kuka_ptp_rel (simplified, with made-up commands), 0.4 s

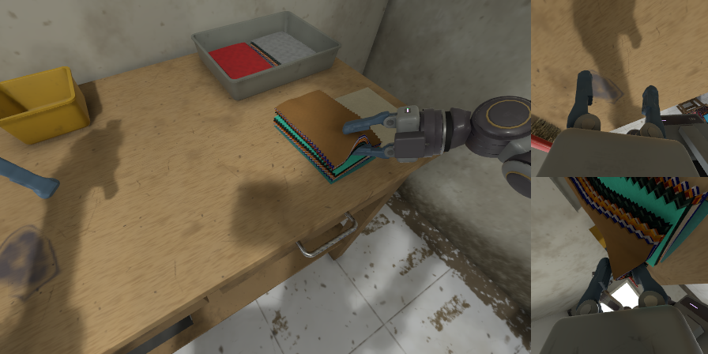R joints 137 47 49 81 3 -51 36, 505 -163 843, 34 85 -40, -40 -25 -88, 21. L joints 166 7 -13 69 -27 -88 -5, 412 291 890, 14 -4 -99, -30 -96 0, 72. Torso joints 93. Base. Head -3 54. Camera 232 -4 1126, 58 -3 -81, -5 -100 0

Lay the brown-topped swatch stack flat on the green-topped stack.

R: PTP_REL {A1 0.07, A2 0.07, A3 -0.03, A4 0.12, A5 0.04, A6 0.03, A7 -0.02}
R: GRIP(17.4)
L: PTP_REL {A1 0.08, A2 -0.03, A3 -0.03, A4 0.15, A5 -0.02, A6 0.05, A7 0.01}
